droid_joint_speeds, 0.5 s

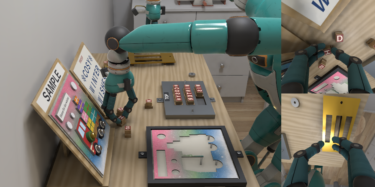R joints 129 83 -96 112 108 -82 144, 469 -253 954, 1 0 -100, -1 -100 0, 20, tips 0 -19 146, 12 18 147, -12 18 147. L joints 120 42 -97 53 -71 80 -119, 661 156 879, 2 0 -100, -89 -45 -2, 15, tips 0 16 145, 12 -15 146, -12 -17 146. Torso joints 398. Base. Camera 759 965 1408, -17 -86 -49, -98 20 -1

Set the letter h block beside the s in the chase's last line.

[0.00, 0.00, 0.00, 0.00, 0.00, 0.00, 0.00, 0.84, 0.000, 0.000, 0.000, 0.000, 0.000, 0.000, 0.000, 0.000, 0.000, 0.14, 0.06, 0.04, 0.06, 0.03, 0.14, 0.10, 1.00, 0.000, -0.005, -0.001, 0.000, 0.007, -0.005, 0.000, 0.007, -0.002, 0.000, 0.000, 0.000, 0.000]
